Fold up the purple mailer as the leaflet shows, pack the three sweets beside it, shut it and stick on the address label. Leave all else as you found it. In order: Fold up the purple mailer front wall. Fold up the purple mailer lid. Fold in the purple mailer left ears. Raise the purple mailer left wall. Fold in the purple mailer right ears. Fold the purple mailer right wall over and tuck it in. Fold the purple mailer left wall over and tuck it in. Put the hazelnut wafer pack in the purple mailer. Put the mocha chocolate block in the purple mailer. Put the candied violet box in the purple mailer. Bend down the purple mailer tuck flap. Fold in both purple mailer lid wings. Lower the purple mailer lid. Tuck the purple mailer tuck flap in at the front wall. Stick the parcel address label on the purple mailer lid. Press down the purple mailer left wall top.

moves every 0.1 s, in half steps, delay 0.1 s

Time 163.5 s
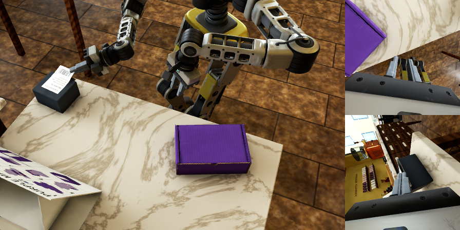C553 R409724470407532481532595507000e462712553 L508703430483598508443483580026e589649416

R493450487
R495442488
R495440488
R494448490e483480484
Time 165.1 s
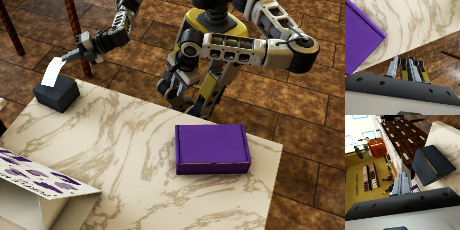C553 R407705466408533480532594507000e458706547 L508703430483598508443483580026e589649416

R495468459492474516500
R494438418482448529500
R506428408480438533500
R521430414482436534500
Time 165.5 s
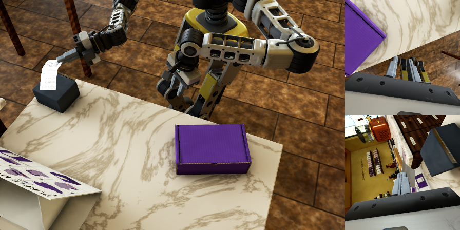C553 R406697455412517456517598505000e454705549 L508703430483598508443483580026e589649416

R539436423485434533500
R554444433488432532500
R565454446492432532500
R572468459495432531500 L495500504
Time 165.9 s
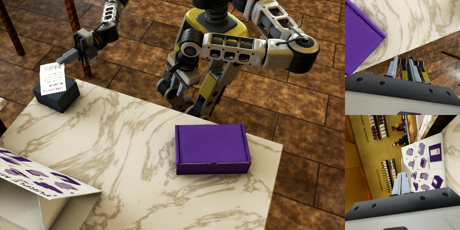C553 R415684439443493418492600497000e447700554 L508703430483598508443483580026e589649416

R577484475498430529500 L476502528506504501500
R581500493501430528500 L456506553510510503500
R577516513505430525500 L447508565512510502500
R572532531510430524500 L444506568512510502500
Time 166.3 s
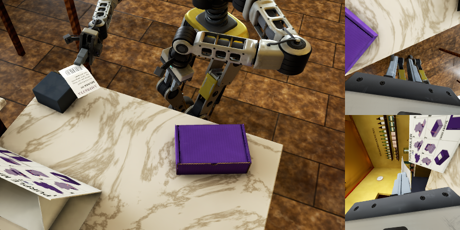C553 R430681435486485402477597488000e442697560 L503703436483598513446480582026e583649415

R562544553514430521500 L445506566512510502500
R551552575517430518500 L445506566512510502500
R536558598522432514500 L445506566512510504500e434502497
R522560616524434510500e478472533 L446506567513510505500e433500503
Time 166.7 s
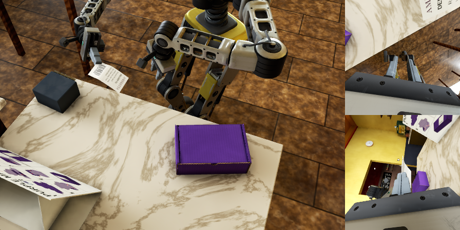C553 R445691448545499411469594483000e439694567 L489705452483595524453470583026e567650412

R509554625526440507500 L447506565513510505500
R497546630525446504500 L446504564512510502500
R489534632524450501500 L445504566512510502500
R484526625523456499500 L449506561512510504500
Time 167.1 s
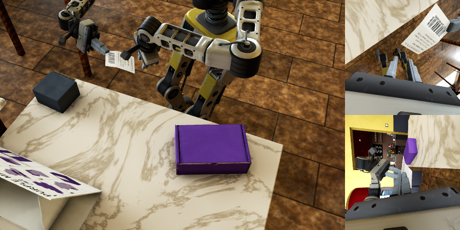C553 R446703476578515439471595488000e434688574 L477706467483592535461461583026e552651413

R488512578514472499500 L470502536507506504500
R497504528 L492500511
hold
hold
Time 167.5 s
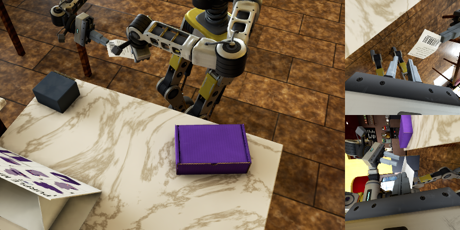C553 R444705490587519454474596491000e432685577 L471706473483590539464457583026e543653416

hold
hold
R499498497
L499500497
